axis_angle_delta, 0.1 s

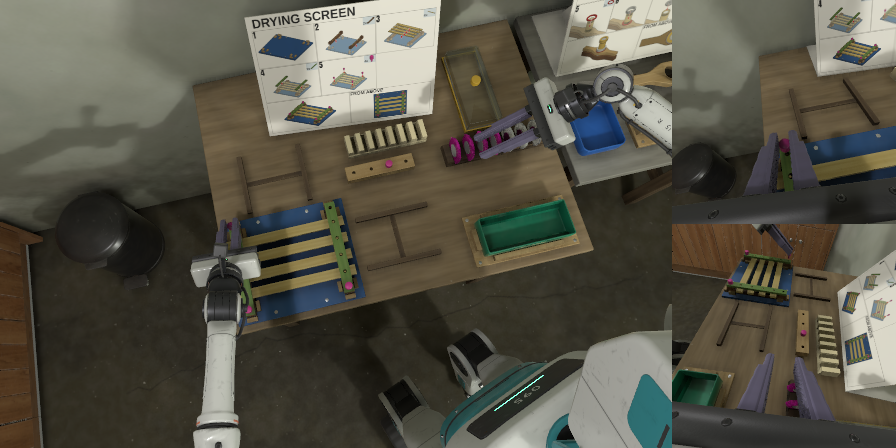R 547 -284 975, 25 68 -69, 94 -34 0, 30. L 718 266 887, 71 -30 -64, -39 -92 0, 15. Base. Camera 366 203 1921, 21 -13 -97, -54 -84 -1

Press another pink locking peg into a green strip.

right position: 0.0 0.0 0.0
left position: 0.1 0.0 -0.2; rotation: 0.53 -0.23 0.82 0.1; gripper: 0.0
base: 0.0 0.0 0.0
